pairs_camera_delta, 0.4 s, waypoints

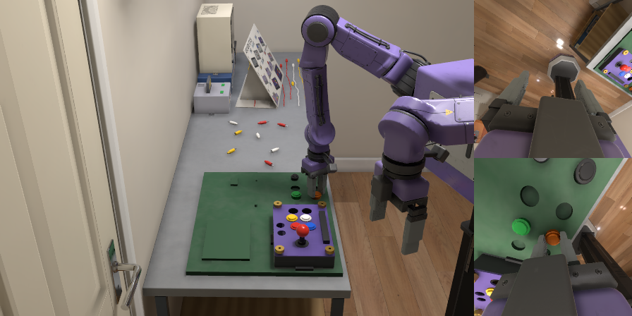R 255 106 1727, 2 87 49, 86 -27 43, 29. L 281 129 966, 2 87 49, -32 -46 83, 94. Base. Camera 982, -2 -87 -49

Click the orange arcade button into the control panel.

R: position x=+0 y=-1 z=-1 rotation rx=-0.1 ry=+0.0 rz=-0.1 grip=-29 | L: position x=+0 y=+0 z=+0 | base forward=+0 left=+0 turn_left=+0.0
